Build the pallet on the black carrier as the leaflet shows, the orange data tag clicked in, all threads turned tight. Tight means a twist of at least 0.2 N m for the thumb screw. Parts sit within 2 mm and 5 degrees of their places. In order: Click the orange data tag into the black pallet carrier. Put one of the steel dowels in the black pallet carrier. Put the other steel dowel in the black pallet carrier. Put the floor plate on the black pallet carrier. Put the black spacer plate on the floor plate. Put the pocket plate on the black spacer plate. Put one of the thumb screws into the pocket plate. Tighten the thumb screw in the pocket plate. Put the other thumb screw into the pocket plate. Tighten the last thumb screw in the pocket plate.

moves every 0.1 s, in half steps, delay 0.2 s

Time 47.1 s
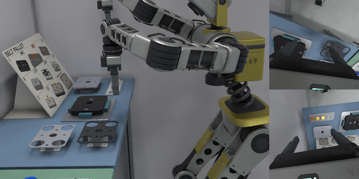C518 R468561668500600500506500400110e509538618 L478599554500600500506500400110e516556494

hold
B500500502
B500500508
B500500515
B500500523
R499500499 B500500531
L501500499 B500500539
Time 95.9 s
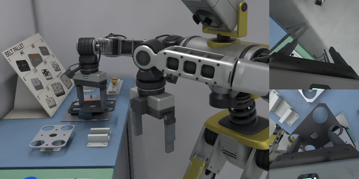C518 R456613551499600500418500558089e473573619 L505599447500600500558500419110e570556417

R490500547500568500500
R489500549500568500500
R489500549500568500500
R489498549500568500500
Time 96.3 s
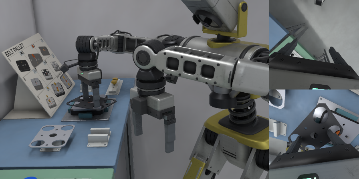C518 R453614563499600500463500593089e482571629 L505599447500600500558500419110e570556417

R489498549500568500500
R489500549500568500500e530496527
R489500549500568500500e530498524
R490500547500564500500e527500521
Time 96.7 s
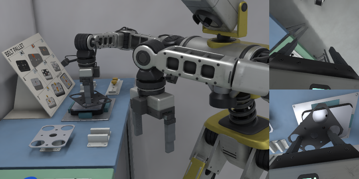C518 R451613572499600500507500600089e487570633 L505599447500600500558500419110e570556417

R491500543500560500500
R492508533500544500500
R495514520501526499500
R498510509501512499500
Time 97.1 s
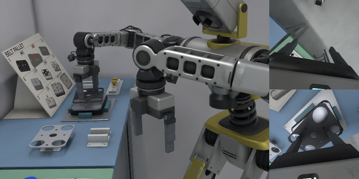C518 R449614582499600500551501586089e493569638 L505599447500600500558500419110e570556417

R500502503500504500500
hold
hold
hold
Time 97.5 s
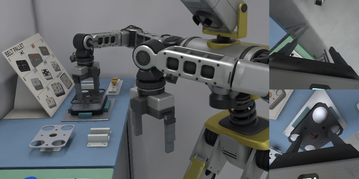C518 R449615584500600500558500581088e495569639 L505599447500600500558500419110e570556417

R500504497
R500506497
R499508499
R500510500
R500510500
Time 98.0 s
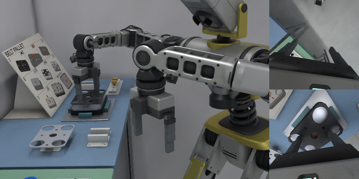C518 R449616584500600500558500582088e495569639 L505599447500600500558500419110e570556417

R500510500
R500510500
R500510500
R500508500
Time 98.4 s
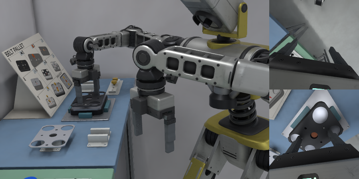C518 R449619584500600500558500582088e495569639 L505599447500600500558500419110e570556417

R500508500
hold
R500502500
hold
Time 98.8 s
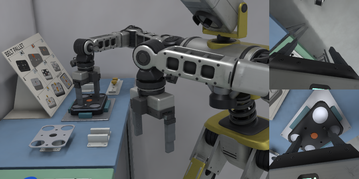C518 R449620584500600500558500582088e495569639 L505599447500600500558500419110e570556417

hold
R500502500500500500511
hold
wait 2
R500490500
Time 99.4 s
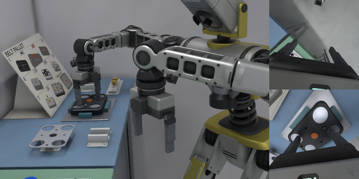C518 R449620584500600500558500582099e495569639 L505599447500600500558500419110e570556417

R501470499
R495456479
R481458446
R473472417500500500503
R470490398
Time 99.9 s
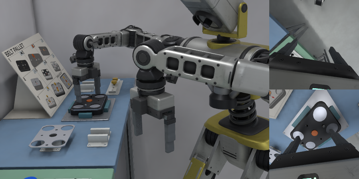C518 R448615582500600500558500582099e493569638 L505599447500600500558500419110e570556417

R469500391
R467504390e426510412
R467504390e435508407
R467504390e444504404
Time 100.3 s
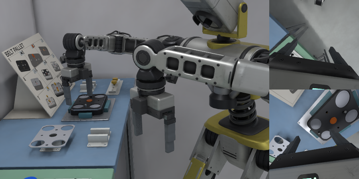C518 R442611562500600500558500582102e476573623 L505599447500600500558500419110e570556417

R467504390
R467502390
R467508393
R469516400
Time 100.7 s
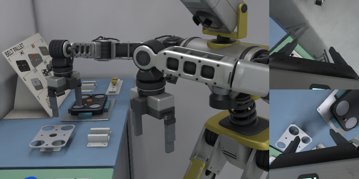C518 R434612535500600500558500582102e461574596 L505599447500600500558500419110e570556417

R474522418
R481526443
R490522469
R494512489
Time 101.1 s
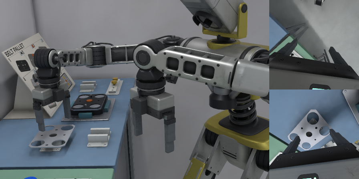C518 R428616515500600500558499582102e458575578 L505599447500600500558500419110e570556417

R497502497
hold
hold
R501510501
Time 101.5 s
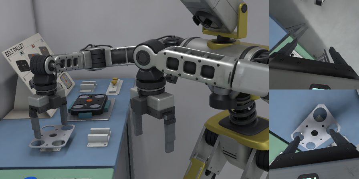C518 R427618512500600500558500582102e458575576 L505599447500600500558500419110e570556417

R503520503
R503522503
R501518501
R500510500
R500504500500500500460
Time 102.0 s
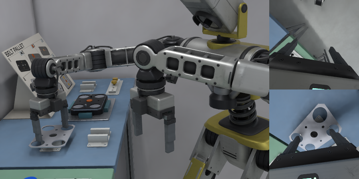C518 R427622513500600500558500582102e458577577 L505599447500600500558500419110e570556417

R500500500500500500460
R500500500500500500460
R500500500500500500490
R500496500500500500490
